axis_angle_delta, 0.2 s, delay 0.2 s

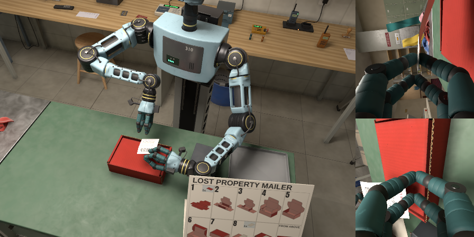R 423 -37 952, 62 12 -78, -76 -14 -63, 0, tips 18 -3 130, 19 6 131, -19 4 131, -19 -5 131. L 545 63 983, 8 -100 -3, 11 3 -99, 0, tips 18 9 129, 19 -2 129, -19 -5 131, -19 5 131. Base. Camera 1076 388 1882, -63 -25 -74, -42 91 5

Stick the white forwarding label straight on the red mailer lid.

right position: 0.0 0.0 0.0; thumb: 0.0 2.3 -1.5; index: 0.0 -3.5 -2.6; middle: 0.0 -3.4 -2.7; ring: 0.0 3.5 -2.7
left position: 0.9 -4.8 -1.1; rotation: -0.19 0.22 -0.96 10.4; thumb: 0.0 -0.8 -0.3; index: 0.0 1.2 -0.6; middle: 0.0 2.0 -1.1; ring: 0.0 -1.9 -1.1
base: 0.0 0.0 0.0
